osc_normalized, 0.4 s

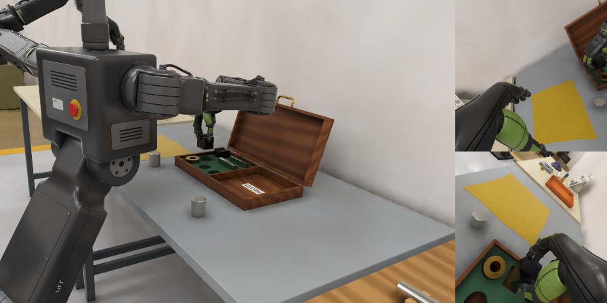R 513 112 115, 1 0 -100, 21 98 0, 43, tips 14 18 124, 23 76 125, 6 76 125, -10 43 56, -22 42 50. L 311 399 404, 0 0 -100, -100 0 0, 96, tips 15 12 123, 21 -106 124, 4 -106 125, -13 -107 122, -28 -104 102. Base. Camera -559 -951 522, 72 63 -29, 67 -74 4

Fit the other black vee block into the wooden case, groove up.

[0.038, 0.010, -0.229, -0.003, 0.009, -0.051, 0.40, 0.000, 0.000, 0.000, 0.000, 0.000, 0.000, 0.000, 0.000, 0.000, 0.000, 0.000, 0.000, 0.000, 0.000, 0.000, 0.002, 0.000, 0.000, 0.000, 0.000, 0.000, -1.00, 0.000, 0.000, 0.000, 0.000, 0.000, 0.000, 0.000, 0.000, 0.000, 0.000, 0.000, 0.000, 0.000, 0.000, 0.000, 0.000, 0.000, 0.000]
